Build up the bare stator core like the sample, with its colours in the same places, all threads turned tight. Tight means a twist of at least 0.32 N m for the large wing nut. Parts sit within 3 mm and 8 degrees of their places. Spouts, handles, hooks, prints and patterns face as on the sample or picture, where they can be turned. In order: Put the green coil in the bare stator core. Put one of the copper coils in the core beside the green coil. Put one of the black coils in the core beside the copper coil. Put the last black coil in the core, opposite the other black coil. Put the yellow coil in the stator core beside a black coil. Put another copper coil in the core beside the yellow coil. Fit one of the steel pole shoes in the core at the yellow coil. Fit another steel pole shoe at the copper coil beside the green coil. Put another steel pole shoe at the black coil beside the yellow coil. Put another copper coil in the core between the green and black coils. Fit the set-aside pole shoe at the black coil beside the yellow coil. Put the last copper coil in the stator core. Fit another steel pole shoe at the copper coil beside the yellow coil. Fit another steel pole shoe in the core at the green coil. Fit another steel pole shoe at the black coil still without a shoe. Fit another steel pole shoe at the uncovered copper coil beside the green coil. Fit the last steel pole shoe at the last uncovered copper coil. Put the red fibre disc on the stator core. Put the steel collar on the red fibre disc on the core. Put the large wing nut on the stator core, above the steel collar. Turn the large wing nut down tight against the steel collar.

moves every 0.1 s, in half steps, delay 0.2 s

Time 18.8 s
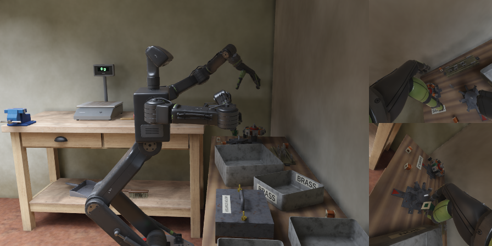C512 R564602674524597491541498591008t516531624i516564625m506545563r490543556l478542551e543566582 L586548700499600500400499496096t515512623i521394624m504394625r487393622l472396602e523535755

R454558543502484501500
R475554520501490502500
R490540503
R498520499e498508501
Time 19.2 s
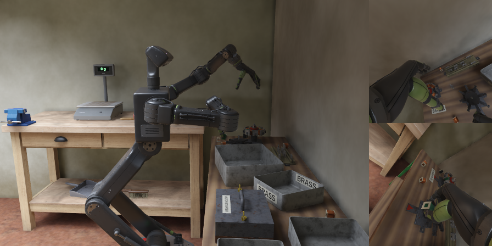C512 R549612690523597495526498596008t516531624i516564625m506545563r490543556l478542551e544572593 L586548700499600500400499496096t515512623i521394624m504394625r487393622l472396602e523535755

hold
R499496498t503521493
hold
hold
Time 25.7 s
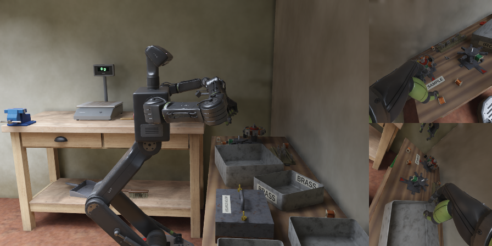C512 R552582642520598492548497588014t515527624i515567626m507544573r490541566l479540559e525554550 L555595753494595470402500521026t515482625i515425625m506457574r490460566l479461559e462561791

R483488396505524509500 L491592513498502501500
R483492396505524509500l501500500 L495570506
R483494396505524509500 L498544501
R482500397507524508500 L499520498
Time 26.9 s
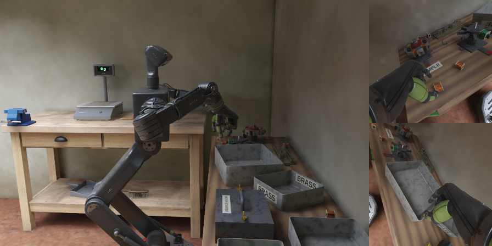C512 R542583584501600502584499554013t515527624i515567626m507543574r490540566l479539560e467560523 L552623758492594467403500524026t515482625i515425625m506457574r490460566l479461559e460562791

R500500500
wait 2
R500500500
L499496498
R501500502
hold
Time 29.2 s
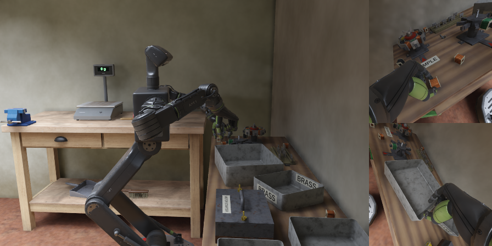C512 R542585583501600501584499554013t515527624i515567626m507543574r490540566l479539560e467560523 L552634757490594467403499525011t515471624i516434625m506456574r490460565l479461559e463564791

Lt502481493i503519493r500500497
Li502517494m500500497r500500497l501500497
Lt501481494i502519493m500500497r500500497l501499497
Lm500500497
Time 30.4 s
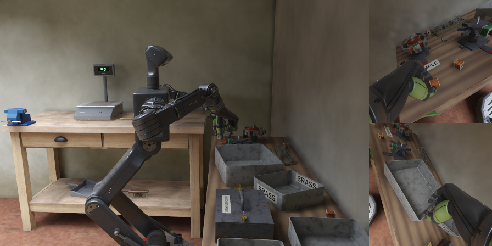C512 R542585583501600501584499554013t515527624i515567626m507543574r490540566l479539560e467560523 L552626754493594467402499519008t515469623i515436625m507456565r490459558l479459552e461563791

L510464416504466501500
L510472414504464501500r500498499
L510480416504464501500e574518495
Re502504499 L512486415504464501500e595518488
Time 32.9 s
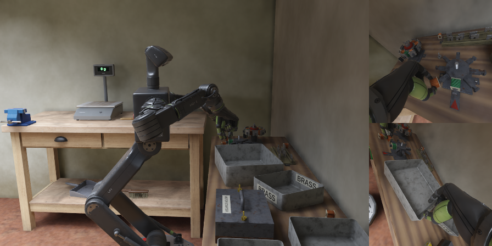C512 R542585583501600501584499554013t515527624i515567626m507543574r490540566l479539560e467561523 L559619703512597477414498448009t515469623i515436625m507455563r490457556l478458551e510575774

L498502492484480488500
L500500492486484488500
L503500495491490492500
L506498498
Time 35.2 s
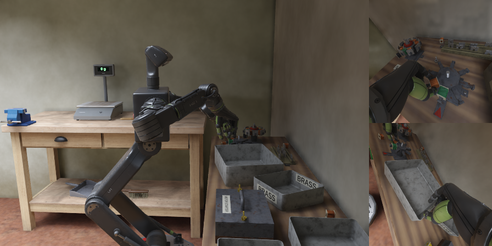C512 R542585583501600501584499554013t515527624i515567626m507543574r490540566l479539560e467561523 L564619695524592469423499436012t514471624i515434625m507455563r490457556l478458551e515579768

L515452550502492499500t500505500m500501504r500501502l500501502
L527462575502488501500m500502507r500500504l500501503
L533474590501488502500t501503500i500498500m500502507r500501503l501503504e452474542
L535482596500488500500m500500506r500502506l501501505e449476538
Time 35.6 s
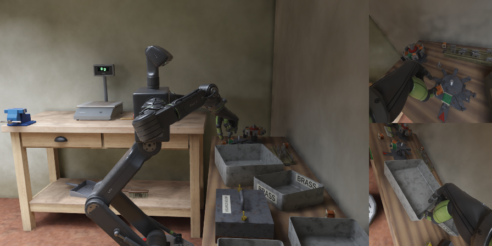C512 R542585583501600501584499554013t515527624i515567626m507543574r490540566l479539560e467561523 L566610701526592471425500434015t514474624i515432625m507455564r490457556l478459552e514575771

L535490596502486499500
L535494594502486501500m500500502r500500503l500500503
L535498594501488502500m500500502r500500502
L535502594501488502500r500500502l500500501
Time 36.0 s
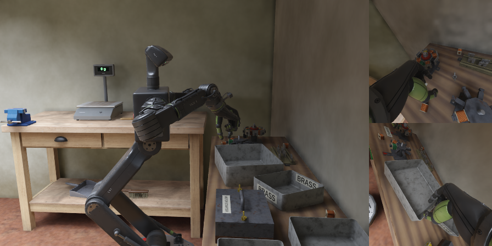C512 R542585583501600501584499554013t515527624i515567626m507543574r490540566l479539560e467561523 L573606718527593473431499428018t515476624i515430625m507457572r490459562l479461557e503570779

L534508592502488501500
L534510592502488499500
L534514592502488499500e485498507
L534520592502486499500e489496505
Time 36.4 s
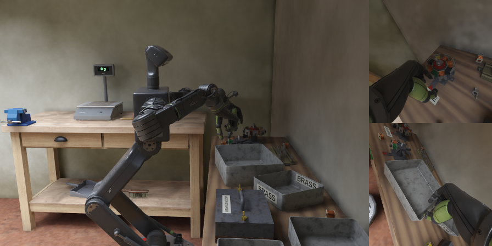C512 R542585583501600501584499554013t515527624i515567626m507543574r490540566l479539560e467561523 L582607741527593477439499421018t515476624i515430625m507457574r490459565l478461559e496570783

L535526588502486499500
L532534584502488501500
L528548573502490501500
L522556558500490500500
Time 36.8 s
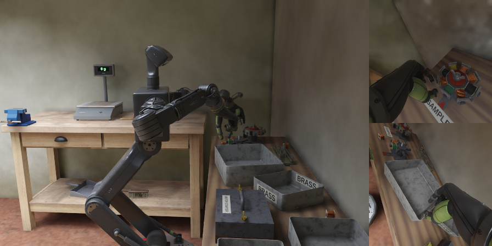C512 R542585583501600501584499554013t515527624i515567626m507543574r490540566l479539560e467561523 L590612761529594481447499415018t515476624i515430625m507457574r490459566l478461559e494570784

L512548534500492500500
L505534515
L501516502
L498502499
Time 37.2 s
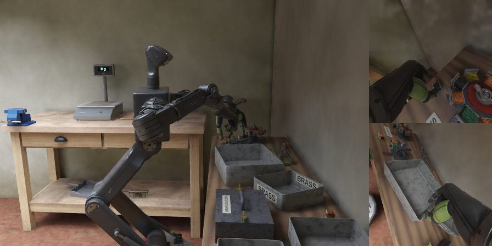C512 R542585583501600501584499554013t515527624i515567626m507543574r490540566l479539560e467561523 L595622774529594483452499412018t515476624i515430625m507457574r490459566l478461559e496573783

L498498499
hold
L499500498
L499508498
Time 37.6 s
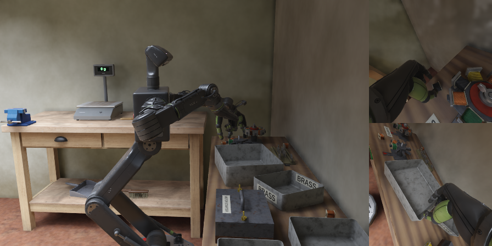C512 R542585583501600501584499554013t515527624i515567626m507543574r490540566l479539560e467560523 L596625775529594484453499412018t515476624i515430625m507457574r490459566l478461559e496574783

L498520499
L498528499501500498500
L498530499
L499526498
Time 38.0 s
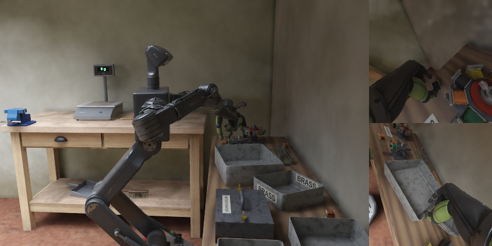C512 R542585583500600501584499554013t515527624i515567626m507543574r490540566l479539560e467560523 L596628774529594484453499412018t515476624i515430625m507457574r490459566l478461559e496575783

L498518501
L498508501
hold
hold
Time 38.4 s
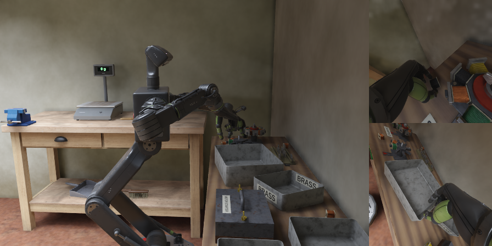C512 R542585583500600501584499554013t515527624i515567626m507543574r490540566l479539560e467561523 L596634774530594484453500412018t515476624i515430625m507457574r490459566l478461559e496577782

Lt500497500i500504500
hold
Li500504500
Lt500497500i500504500
Li500504500
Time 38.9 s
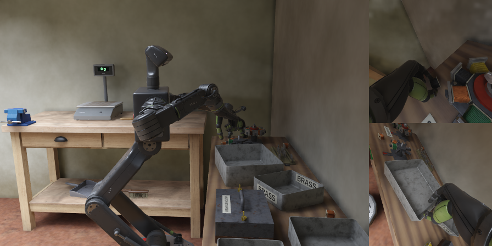C512 R542585583500600501584499554013t515527624i515567626m507543574r490540566l479539560e467560523 L596634774530594484453500412014t515474624i515433625m507457574r490459566l478461559e496577782

Lt500497500i500504500
Lt500501500i500501500
Lt500493499i501508498m500500499r500500499
Lt501485496i502515495m500500497r500500497l501500497
Lt502479494i503519493
Lm500500497r500500497
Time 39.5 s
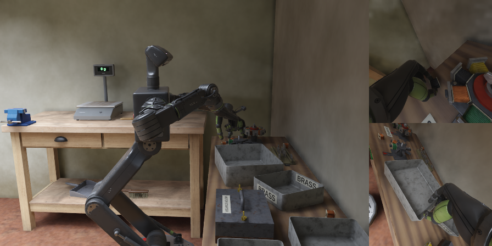C512 R542585583500600501584499554013t515527624i515567626m507543574r490540566l479539560e467560523 L596634774531594484453500412011t515473624i515436625m507457574r490459565l478461559e496577782

Lt502479493i504519493m500500497r500500497l501500498
Lm500500497l501499498
Li503520493m500500497r500500497l500500498
Lt502481494m500500497l500500498
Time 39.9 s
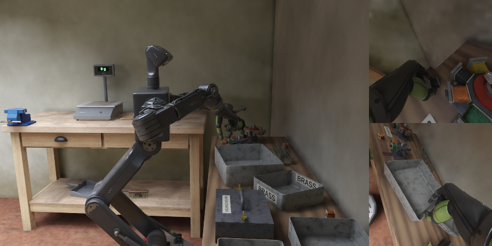C512 R542585583500600501584499554013t515527624i515567626m507543574r490540566l479539560e467560523 L596634774530594484453500412009t515471624i515437625m507457570r490459562l479461556e496577782

Lm500500497r500499497l500500498
hold
Lm500499498l500499498
Lm500499498r499499498
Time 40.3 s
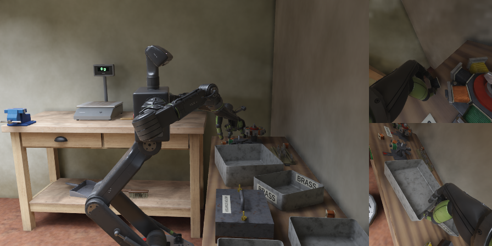C512 R542585583500600501584499554013t515527624i515567626m507543574r490540566l479539560e467560523 L596634774530594484453500412008t515470624i516437625m507457566r490459558l479460553e496577782

hold
hold
L498484501
L498466499
L497438497500502500500e494472508
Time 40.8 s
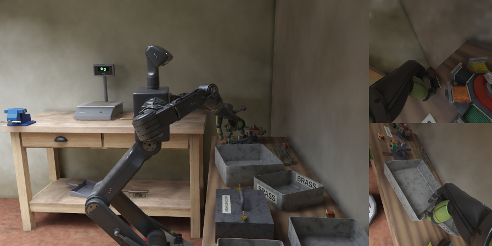C512 R542585583500600501584499554013t515527624i515567626m507543574r490540566l479539560e467560523 L596634774530594484453500412009t515470624i516437625m507456563r490458556l478459551e496577782

L496416493500506500500t504480494m500499499r500499500l500499500
L492402480501512502500
L486402467501516504500
L483410451501522504500
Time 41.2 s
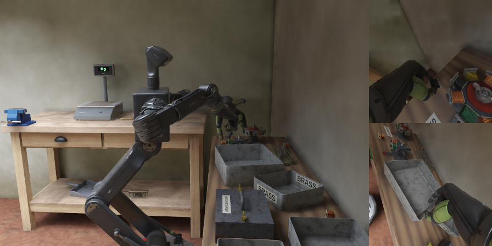C512 R542585583500600501584499554013t515527624i515567626m507543574r490540566l479539560e467561523 L595619773530594483450500413009t516470624i516437625m507455563r490458556l478459551e495572784

L479420437503530503500
L476438426503534503500
L473456418503534503500t501480493
L472470414503536503500
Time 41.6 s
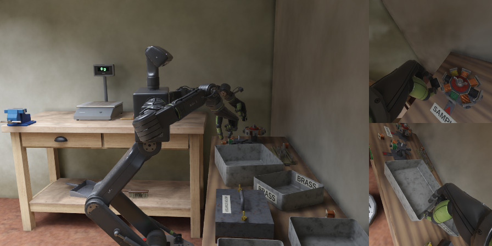C512 R542585583500600501584499554013t515527624i515567626m507543574r490540566l479539560e467561523 L591601761524595480435501424009t517470624i516437625m507455562r490457556l478458551e494567785

L472484414503538503500e509490495
L474496414505536503500e508492498
L474506414505536503500
L472518414503536503500
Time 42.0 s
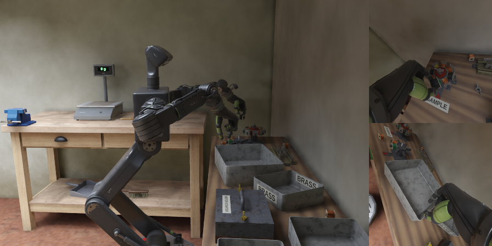C512 R542585583501600501584499554013t515527624i515567626m507543574r490540566l479539560e467561523 L585596743516596477417501445009t516470624i516437625m507455562r490457556l478458551e495565784

L473524416503536503500
L473538416505536503500
L474550420504536501500
L477564432504532501500
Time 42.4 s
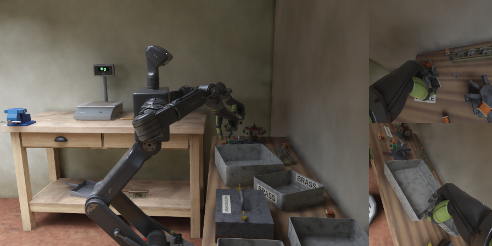C512 R542585583500600501584499554013t515527624i515567626m507543574r490540566l479539560e467561523 L579599726508597478406500466009t516470624i516437625m507455562r490457556l478458551e498566783

L483572449502526501500
L489560470500516500500e508518491
L495540489500508500500
L498518499
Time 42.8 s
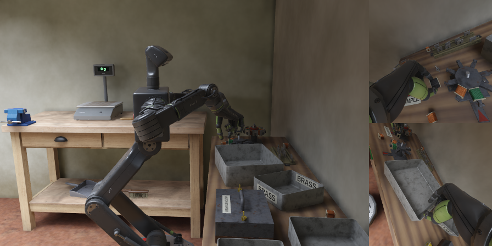C512 R542585583500600501584499554013t515527624i515567626m507543574r490540566l479539560e467561523 L574615710502598480400500491009t516470624i516437625m507455562r490457556l478458551e502572780

L498506501
hold
hold
L498496499499502498500
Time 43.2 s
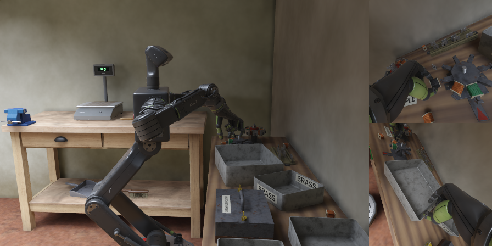C512 R542585583501600501584499554013t515527624i515567626m507543574r490540566l479539560e467561523 L574619709501598480400500493009t516470624i516437625m507455562r490457556l478458551e502573780

L498496499499504498500
L499498498499506498500
L499498496499506498500
L496498495
L498498494
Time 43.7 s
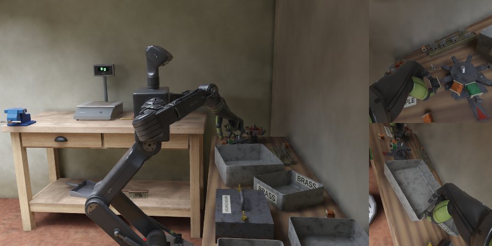C512 R542585583501600501584499554013t515527624i515567626m507543574r490540566l479539560e467561523 L574619709502598479400501495009t516470624i516437625m507455562r490457556l478458551e502573780

L503502495
L505504496
L503504497492510500500
L503502497484518501500
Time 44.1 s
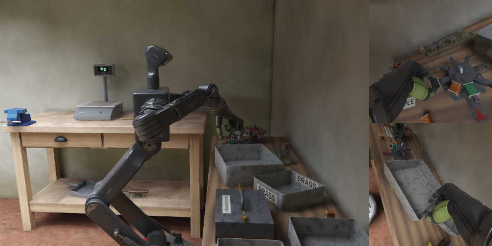C512 R542585583501600501584499554013t515527624i515567626m507543574r490540566l479539560e467561523 L574619707502598479400502497009t516470624i516437625m507455562r490457556l478458551e503574779

L503500497480520502500
L503498495482518501500
L499498496489510499500
L494498495496502499500
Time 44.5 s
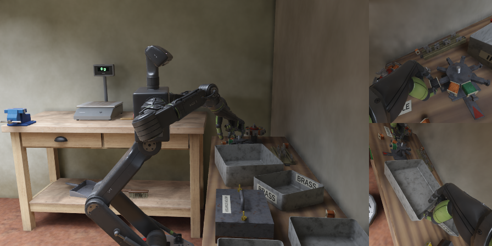C512 R542585583501600501584499554013t515527624i515567626m507543574r490540566l479539560e467561523 L575620706498595470400501508009t516470624i516437625m507455562r490457556l478458551e500574781

L496498493498496499500
L500498492500492500500
L498498488500498500500
L497498482500504500500
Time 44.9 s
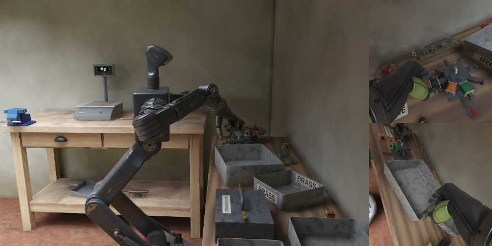C512 R542585583500600501584499554013t515527624i515567626m507543574r490540566l479539560e467561523 L574620705497594465401501512009t516470624i516437625m507455562r490457556l478458551e499575781

L496498478500504500500
L496498478
L497498484
L498498492
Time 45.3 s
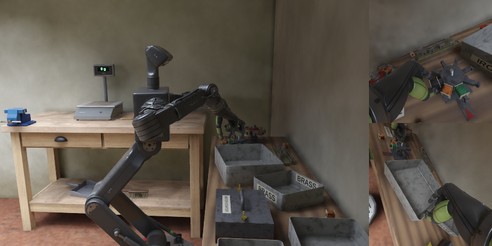C512 R542585583501600501584499554013t515527624i515567626m507543574r490540566l479539560e467561523 L574620701497594465401501511009t516470624i516437625m507455562r490457556l478458551e501575780

L499498498
hold
hold
hold
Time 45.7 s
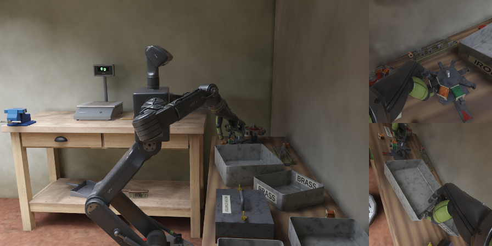C512 R542585583500600501584499554013t515527624i515567626m507543574r490540566l479539560e467561523 L574620698497594465401501512009t516470624i516437625m507455562r490457556l478458551e503576779

Lt501490497i501510497
Lt500499500i500501500
Lt500502500i500498500
Lt500502500i500498500
hold
L498498501i500499500
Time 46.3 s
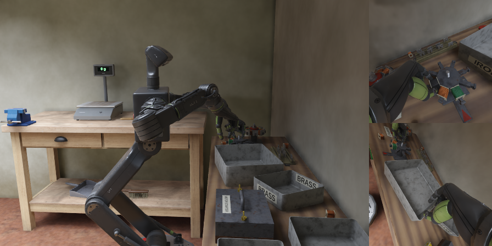C512 R542585583500600501584499554013t515527624i515567626m507543574r490540566l479539560e467561523 L574620698497594465401501512011t516472624i515436626m507455562r490457556l478458551e503576779

L498494501
L498484501
L498472501i500499500m500501505r500501504l500500502
L499462502m500501506l500501503
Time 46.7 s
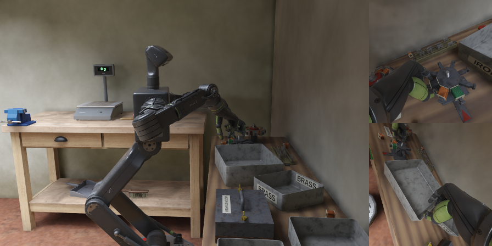C512 R542585583500600501584499554013t515527624i515567626m507543574r490540566l479539560e467561523 L574620698497594465401501512014t516473624i515434625m507455562r490457556l478458551e503576779

L499450502t500504500i500496500m499500506r500503504l501503505e504474501
L500436500m499500502r500503504l501501503
L500440500m500500502
L498458501m500500502r500500502l500500502
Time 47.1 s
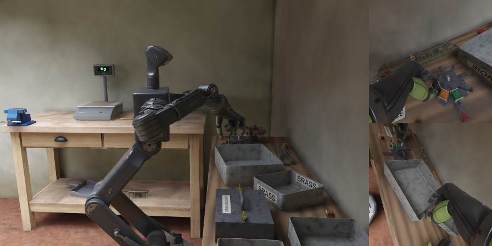C512 R542585583501600501584499554013t515527624i515567626m507543574r490540566l479539560e467561523 L574612698497594465401501511015t516474624i515432626m507456568r490459560l478460554e504572779

L498476501m500500502r500500502
Lm500500502
Lm500500502r500499502l500500502
Lm500500502
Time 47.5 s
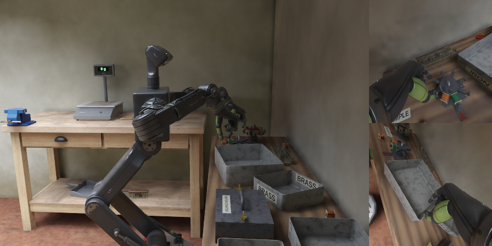C512 R542585583500600501584499554013t515527624i515567626m507543574r490540566l479539560e467560523 L574603698497594465401501511019t515477624i515430626m506456570r490461563l478460557e505569779

Lm500500502l501500501
hold
Lm500500501
L499500502
hold
L499498502
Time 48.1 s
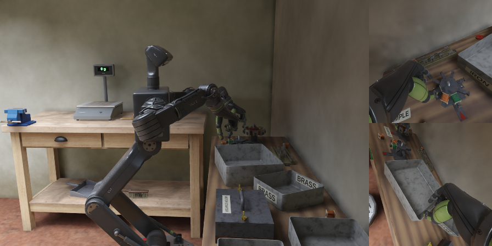C512 R542585583500600501584499554013t515527624i515567626m507543574r490540566l479539560e467560523 L574602698497594465401501512019t515477624i515430626m506456573r490460566l479460559e505569779

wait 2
B500498499
B499490495
B498480489
B496470483
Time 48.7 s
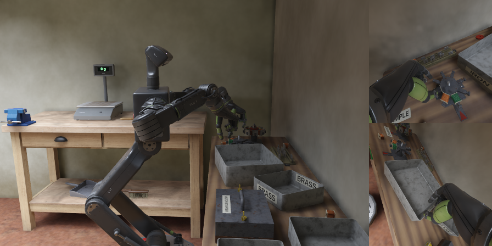C512 R542585583501600501584499554013t515527624i515567626m507543574r490540566l479539560e467560523 L574602698497594465401501512019t515477624i515430626m506456574r490460566l479460559e505569778

B495461478
B494453474
B494447471
B493443469
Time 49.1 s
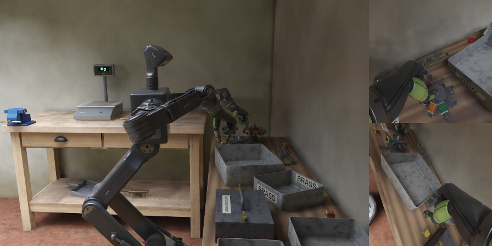C512 R538585567500600501587499549013t515527624i515567626m507543574r490540566l479539560e459561510 L575602681495593465401501516019t515477624i515430626m506456574r490460566l479460559e509569764

B492441468
B492441468
B492443468
B493447470
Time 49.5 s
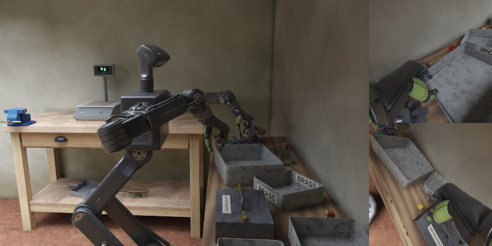C512 R528585539501600501591499542013t515527624i515567626m507543574r490540566l479539560e443560486 L575602649492594465403501524019t515477624i515430626m506456574r490460566l479460559e516569734

B494452473
B495458477
B496467482
B497476487
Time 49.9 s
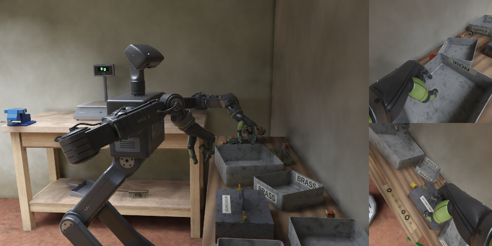C512 R512585504501600501595499533013t515527624i515567626m507543574r490540566l479539560e425560464 L569602609489594467406501534019t515477624i515430626m506456574r490460566l479460559e520569704

B499486492
B500494496
B501493495
B503483489
